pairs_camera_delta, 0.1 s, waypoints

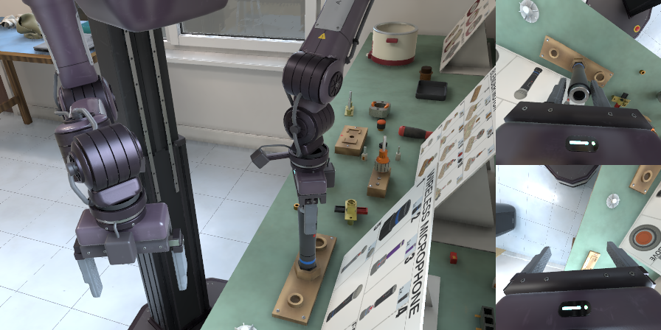R -153 166 666, 6 85 53, 100 -8 1, 110. L 113 101 895, 6 85 53, -3 -53 85, 47. Base. Camera 1491, -6 -85 -52

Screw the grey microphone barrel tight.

R: position x=+0 y=+0 z=+0 | L: position x=+1 y=-1 z=+0 rotation rx=-1.8 ry=-27.5 rz=-16.9 | base forward=+1 left=+0 turn_left=+0.0
